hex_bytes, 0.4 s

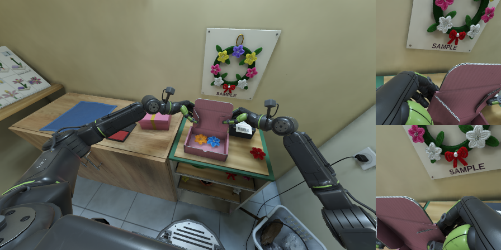R 173 397 428, -86 50 10, 13 2 99, 2, tips 16 32 124, 21 50 125, 5 49 124, -12 52 120, -28 49 110. L 45 399 450, 76 59 -27, -32 -2 -95, 47, tips 15 -14 124, 21 -77 125, 4 -77 125, -13 -77 122, -28 -79 109. Base. Camera 1345, 0 71 70, 100 0 0

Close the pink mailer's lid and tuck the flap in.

800800800800800800FFF8008008008008008008008008008008008008008008007A282B6E580080080085E800800800800800800800800800800800800800800800800800800
